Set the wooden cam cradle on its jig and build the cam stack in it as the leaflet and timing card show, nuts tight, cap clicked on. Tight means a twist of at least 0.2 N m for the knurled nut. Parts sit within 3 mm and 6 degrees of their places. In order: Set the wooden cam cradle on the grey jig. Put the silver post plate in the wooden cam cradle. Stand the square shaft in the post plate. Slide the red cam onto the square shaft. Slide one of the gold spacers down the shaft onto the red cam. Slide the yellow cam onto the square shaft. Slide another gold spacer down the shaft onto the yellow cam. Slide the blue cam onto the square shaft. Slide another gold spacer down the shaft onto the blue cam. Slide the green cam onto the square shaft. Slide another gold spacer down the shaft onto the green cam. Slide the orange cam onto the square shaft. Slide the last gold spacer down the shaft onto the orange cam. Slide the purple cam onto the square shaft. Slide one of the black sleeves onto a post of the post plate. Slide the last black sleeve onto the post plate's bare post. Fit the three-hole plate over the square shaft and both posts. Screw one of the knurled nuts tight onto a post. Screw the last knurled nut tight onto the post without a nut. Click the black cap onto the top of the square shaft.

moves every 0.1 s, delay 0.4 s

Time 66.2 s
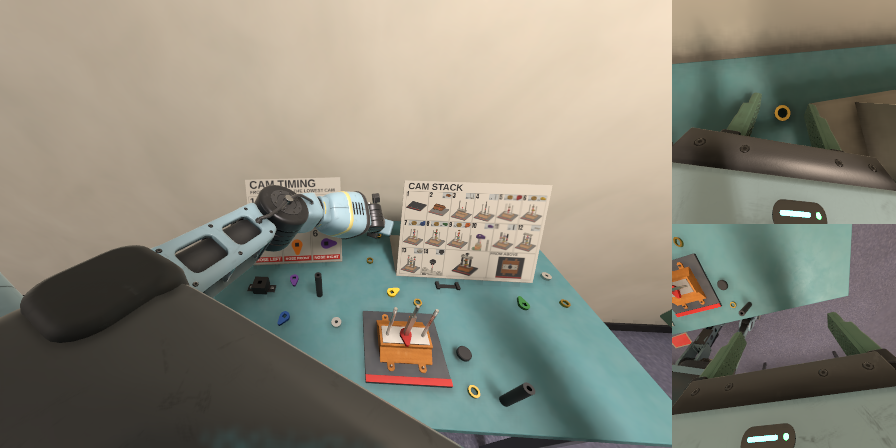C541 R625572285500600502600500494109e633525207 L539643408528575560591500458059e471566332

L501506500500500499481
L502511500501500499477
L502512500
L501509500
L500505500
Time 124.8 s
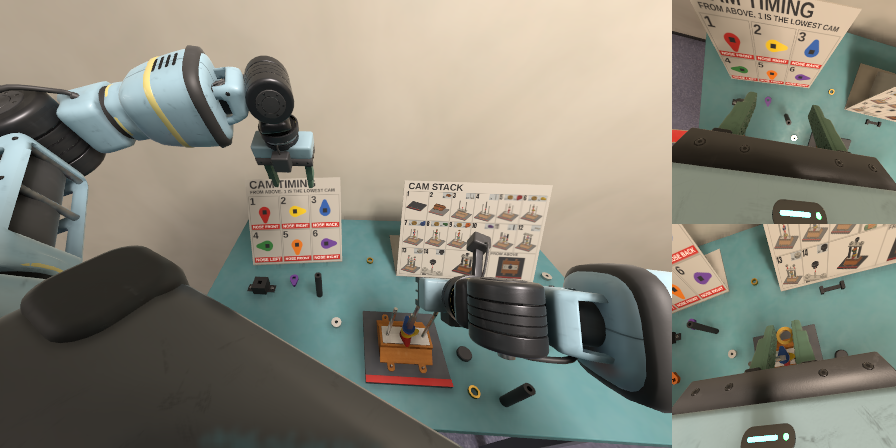C541 R544599318504574567600500494022e612541256 L474569367501594534600501496070e400527325

hold
R499501494
R499502488
R499503487
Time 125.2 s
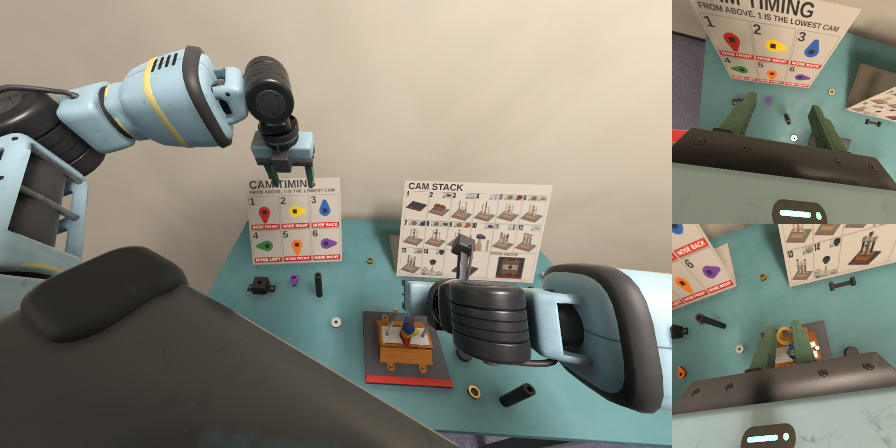C541 R541599317503574567600500495022e611541257 L474569366501594534600501496070e400526325

R499505490500500499500
R500510494
R500514498e498507502
R500518499e498509503
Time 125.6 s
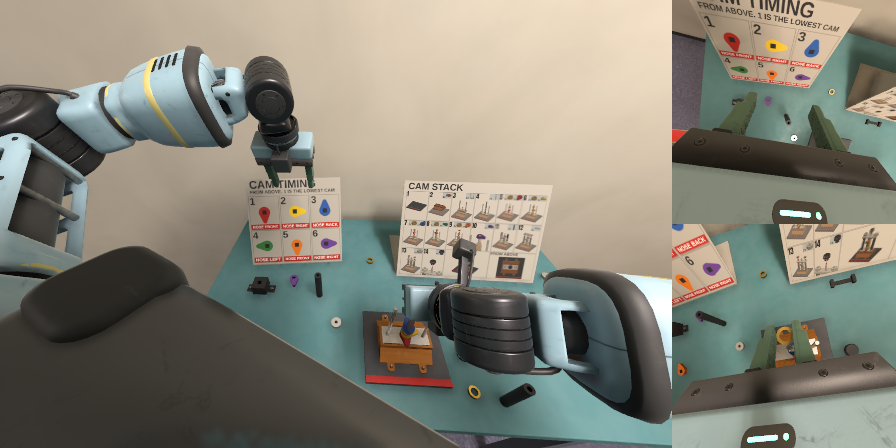C541 R540599314503574567600501496022e612542256 L474569366501594534600501496070e400526325

R499519500e498512502
R500517500e498512501
R500513500e498509501
R500510500e499507501
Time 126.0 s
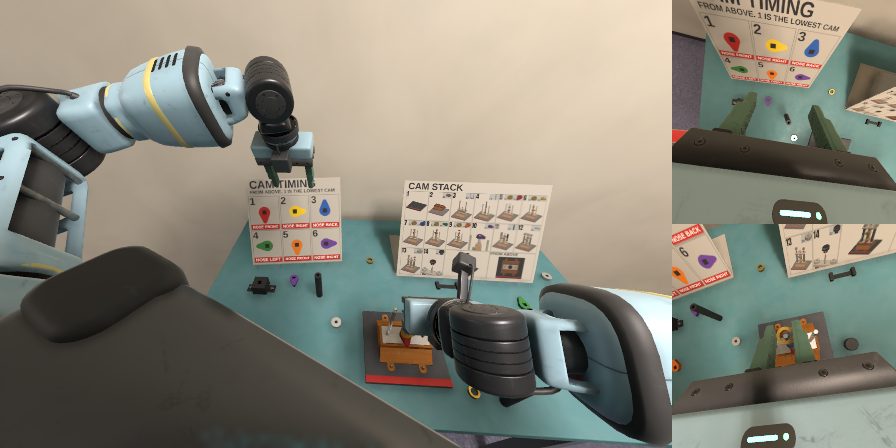C541 R540604312503574567600500496022e611545257 L474569366501594534600501496070e400527325

R500506500e499504500
hold
hold
hold
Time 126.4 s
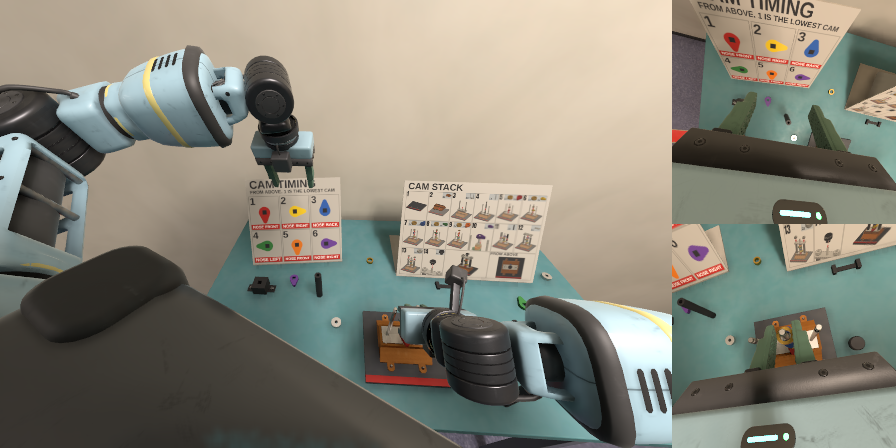C541 R540611312503574567600500496022e611550258 L474569366501594534600501496070e400527325

R500505500
R500511500
R500520500
R500525500
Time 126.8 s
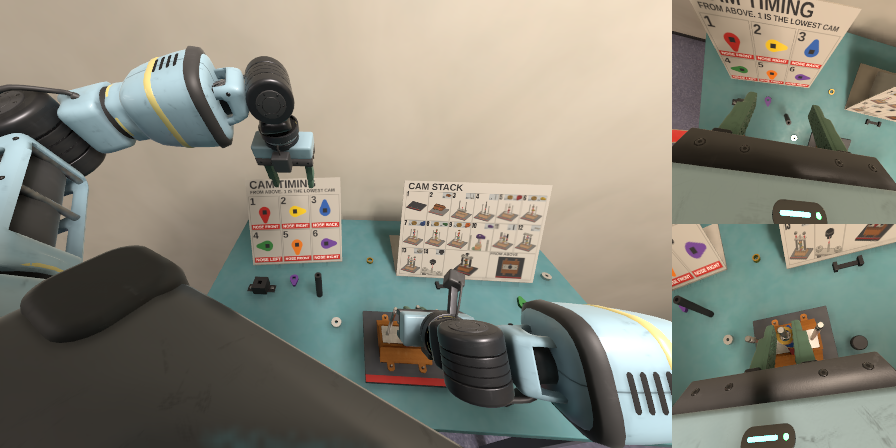C541 R540612312503574567600500496022e611550258 L474569367501594534600501496070e400526325

R500521500e497513501
R500514500
R500507500
hold
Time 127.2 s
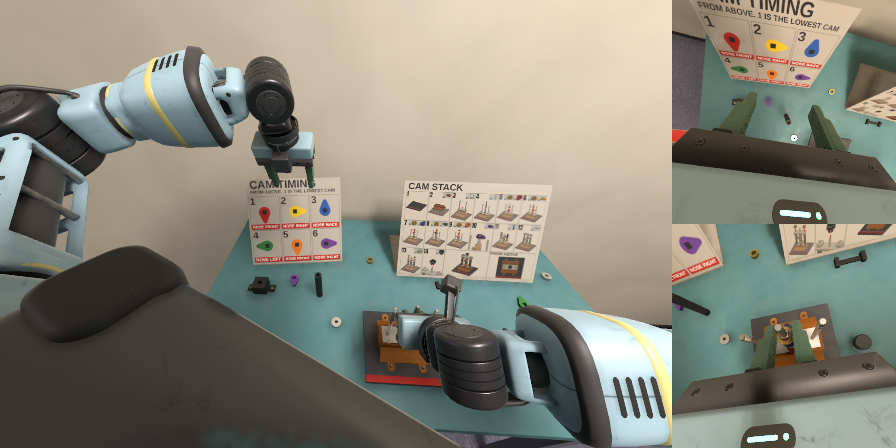C541 R540619312503574567600500496022e610556258 L474569367501594534600501496070e400526325

hold
hold
R500500500500501500514
R500499499499501500500
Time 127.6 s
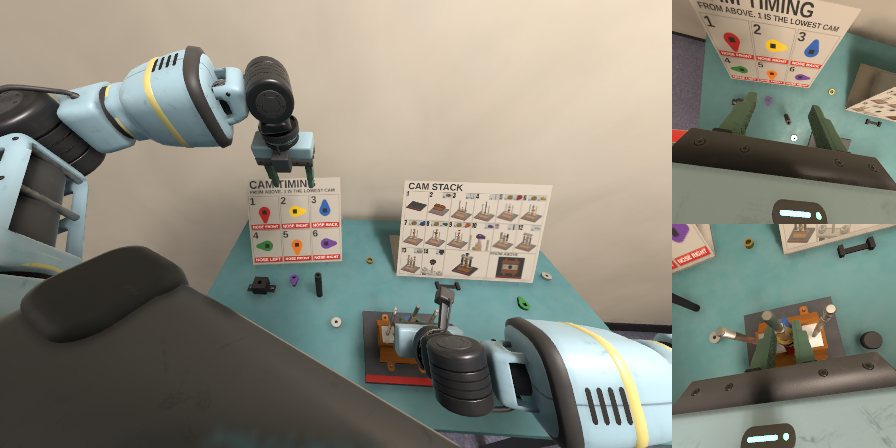C541 R540624312503574567600500496022e610559258 L474569367501594534600501496070e400526325

R499496495
R501493491
R506491484499500500500
R513491479498500500504e515490486
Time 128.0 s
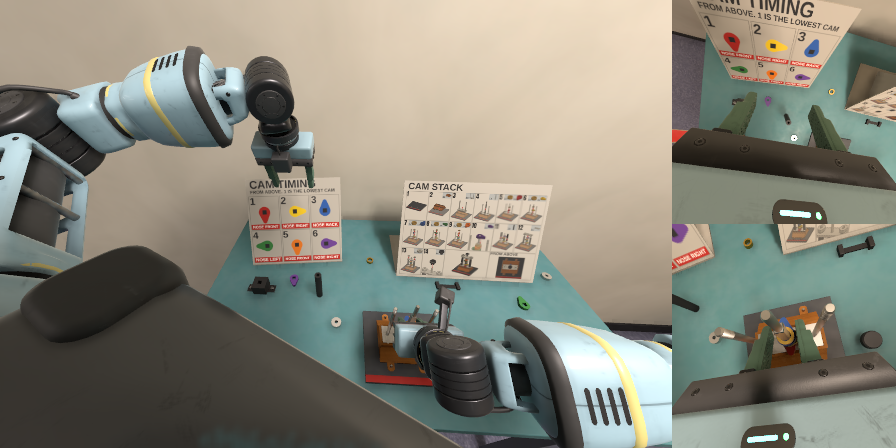C541 R540624312504574567600500495036e609558258 L474569367501594534600501496070e400526325

R528495483496500501500e525486475
R543500491495500501503e532483464
R553504500494500500500e532484459
R557505508494500500504e526483460
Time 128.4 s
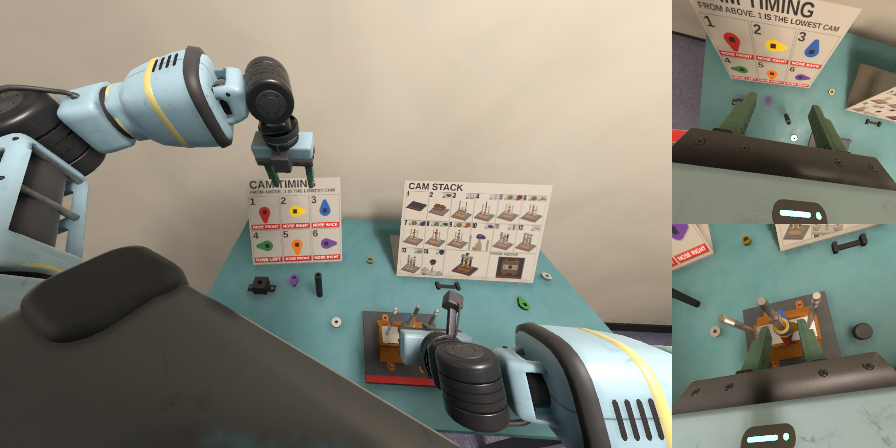C541 R543621305504576565600500495040e613556255 L474569367501594534600501496070e400526325

R557508514494500500500e519485467
R556509517494500500503e512486475
R555511520494500500500e507489484
R554512522494501500504e503491493
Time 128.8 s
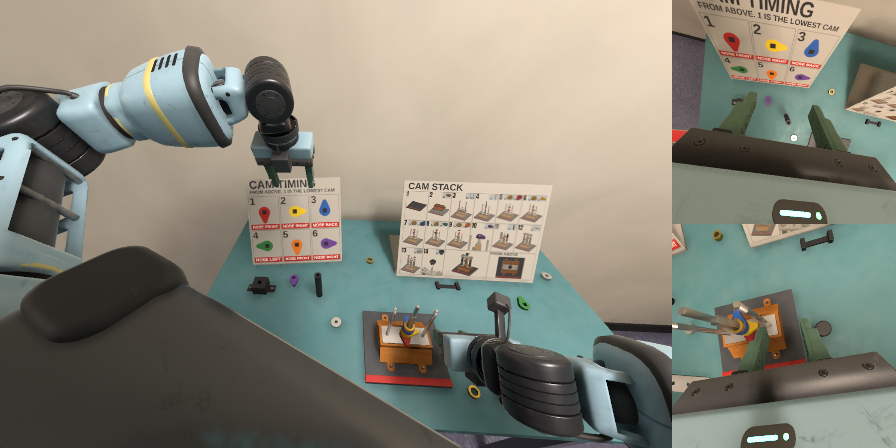C541 R565622304503581559600500495047e626549238 L474569367501594534600501496070e400526325

R553514522493501501500e499494501
R552513524494500500503e498500506
R551515526494500500500e495506511
R550520525494500500503e493512516
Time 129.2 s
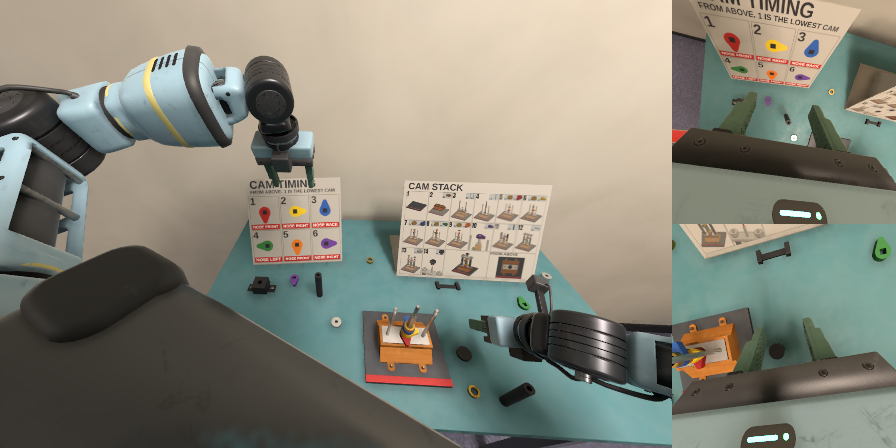C541 R590626313503586551600500494054e630544231 L474569367501594534600501496070e400527325

R548516527495500500500
R545519525494500500500
R540517523495500500500
R533515520496500500503
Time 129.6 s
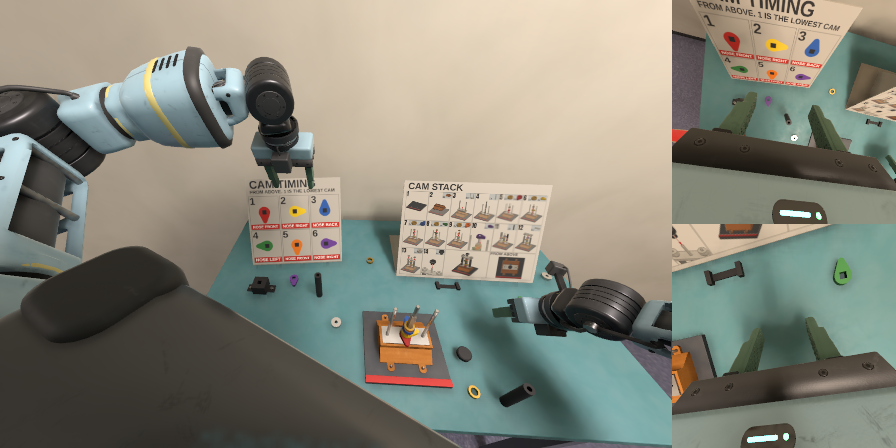C541 R612633324503590543600500494060e628546235 L474569367501594534600501496070e400526325

R522511514497500500500
R513507508
R506504503499500499500
hold
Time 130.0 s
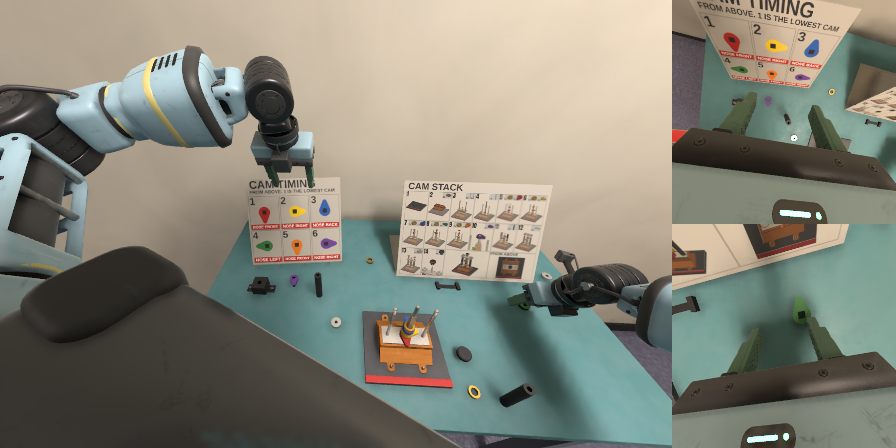C541 R630640334502593536600500494063e621556245 L474569366501594534600501496070e400526325

R500501500
hold
R500501500500500500482
R500505500
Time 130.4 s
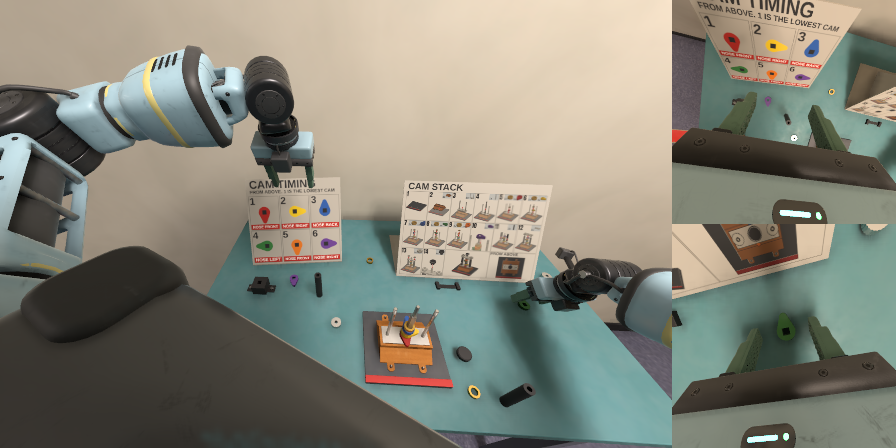C541 R634642336502594534600500494063e618560248 L474569366501594534600501496070e400526325

R500510500500500500483
R500511500
R500509500
hold
R500501500500501500500
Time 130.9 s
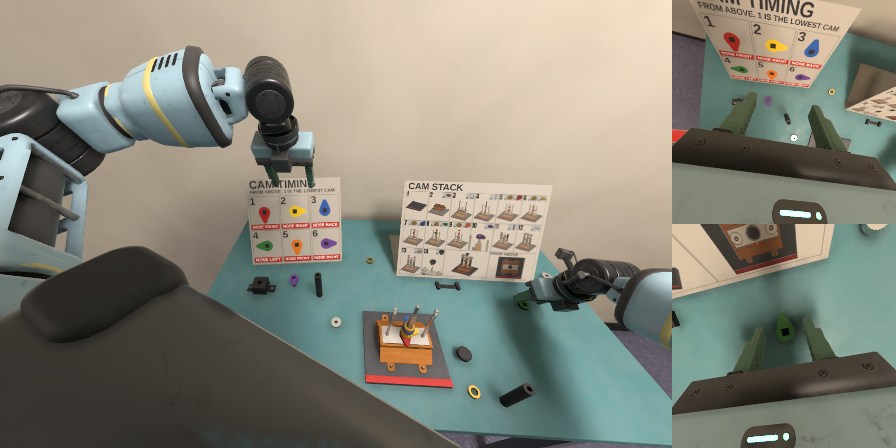C541 R634643336502594534600500494040e618562248 L474569366501594534600501496070e400526325

R501500500500501500483
hold
hold
R500500500500500500495
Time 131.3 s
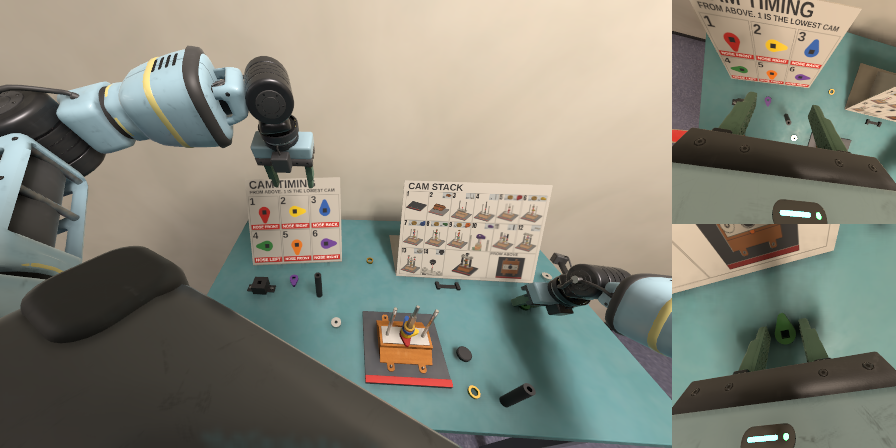C541 R634646336502594534600500494040e617563249 L474569366501594534600501496070e400526325

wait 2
R500495500
R498489499500498500500
R494481498500495500500
R487477496500492500500
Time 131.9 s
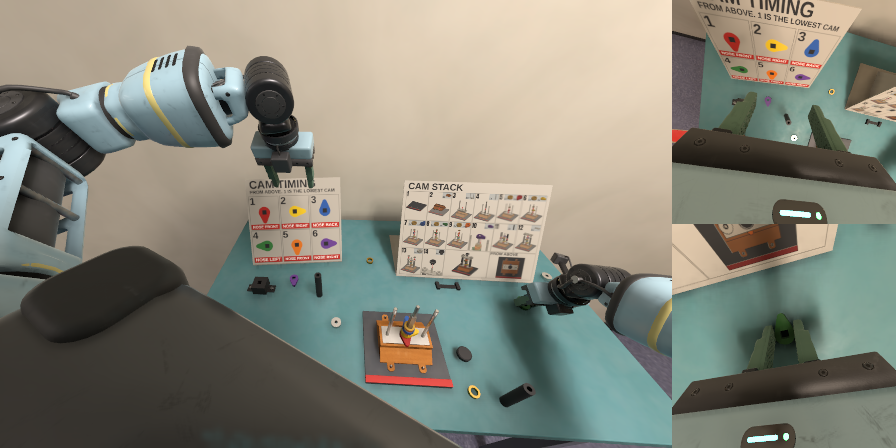C541 R634646336503594534600500493026e617563249 L474569366501594534600501496070e400526325

R478471493500486501500
R470468490500481501500
R463466488500478501500
R456465486500475500500
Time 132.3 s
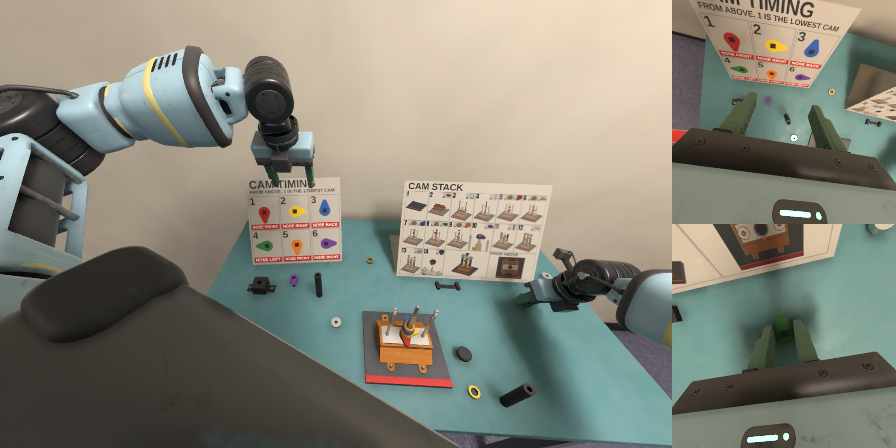C541 R631639336501594534600499500026e620558246 L474569366501594534600501496070e400526325

R453466485499474500500e506478490
R452467484499474501500e503480493
R450470484500474501500
R449472483500474501500
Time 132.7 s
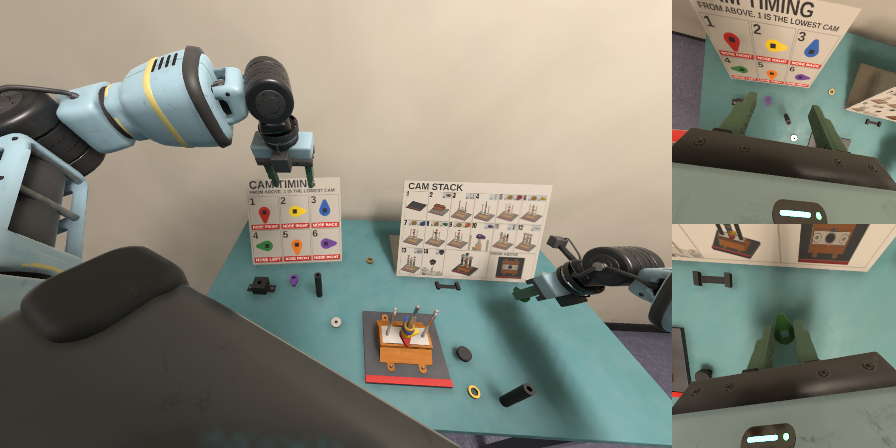C541 R615624330490594533595499532026e625548239 L474569366501594534600501496070e400526325

R449477482499474501500
R447477482500474501500
R446479481500474500500
R446482481499474500500
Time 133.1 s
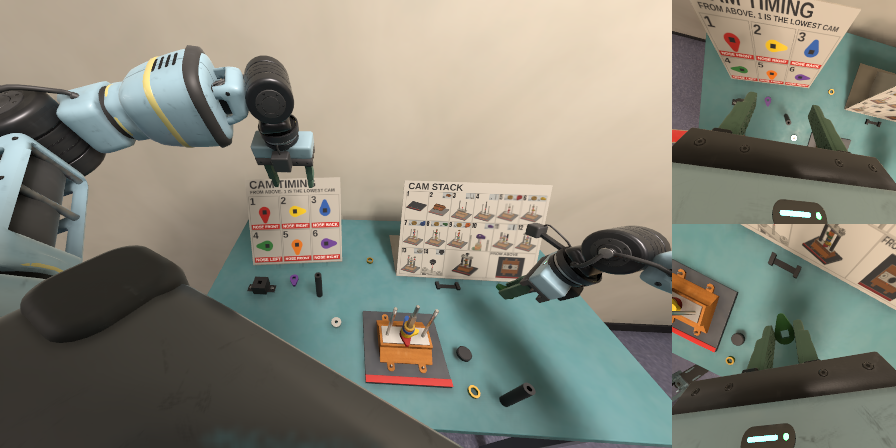C541 R594611323478594526575499566026e626541237 L474569367501594534600501496070e400526325

R447486481499474501500e489491516
R449490481500475501500
R455493483500479501500
R463497486500483500500
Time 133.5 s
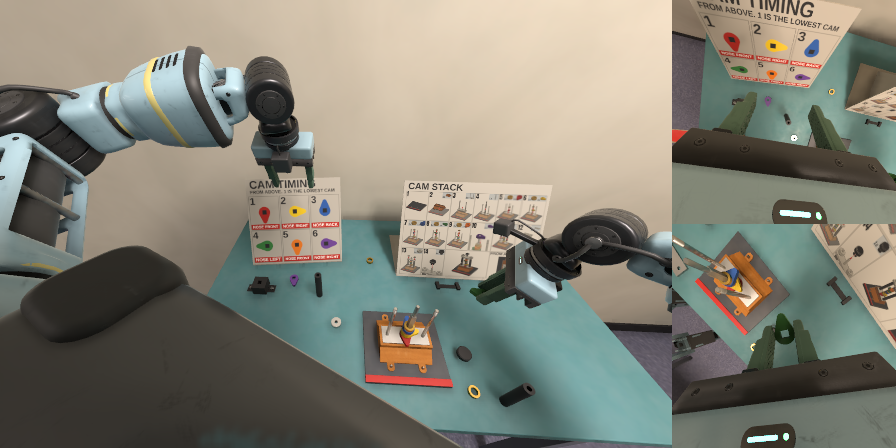C541 R570602315470594515544500590026e624537240 L474569367501594534600501496070e400526325

R475500491500488500500
R485501495500493501500
R493500497
hold
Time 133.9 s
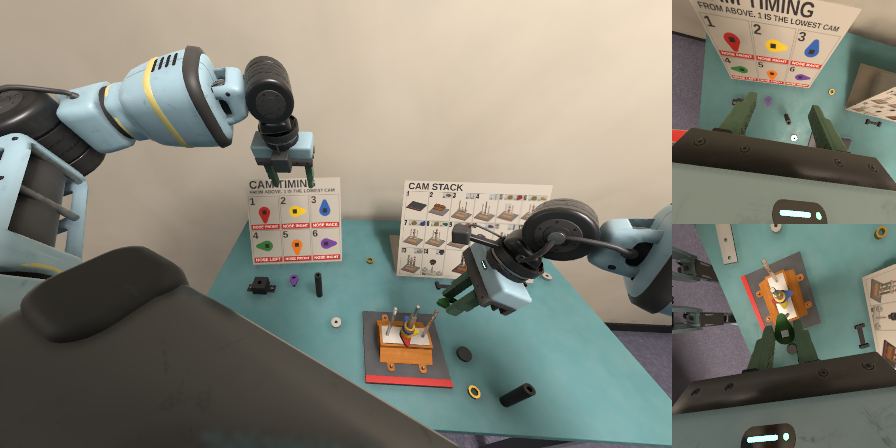C541 R550599307467594504512500599026e619535248 L474569366501594534600501496070e400526325

hold
hold
R494501504
R488502508500500499500
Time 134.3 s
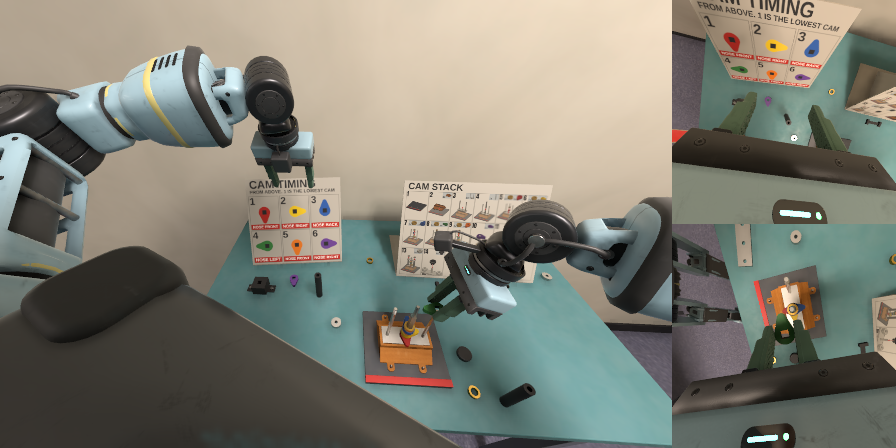C541 R546599306466594502506500600026e617535249 L474569366501594534600501496070e400526325

R485503510
R485504509501500499500
R490508505
R496513502
R500518500
